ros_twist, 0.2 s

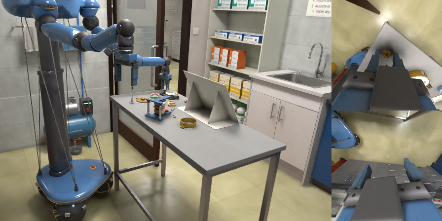R 707 -447 343, 0 0 -100, 94 -35 0, 94. L 509 613 23, 0 0 -100, 97 -25 0, 39. Base. Camera 1282 -1527 648, -31 89 -34, 94 35 4

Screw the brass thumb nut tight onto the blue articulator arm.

right_twist: {linear: {x: 0.000, y: 0.000, z: 0.000}, angular: {x: 0.00, y: 0.00, z: 0.00}}
right_gripper: {position: 0.094}
left_twist: {linear: {x: 0.002, y: 0.000, z: -0.035}, angular: {x: 0.00, y: 0.00, z: 0.00}}
left_gripper: {position: 0.039}
cmd_vel: {linear: {x: 0.000, y: 0.000}, angular: {z: 0.00}}
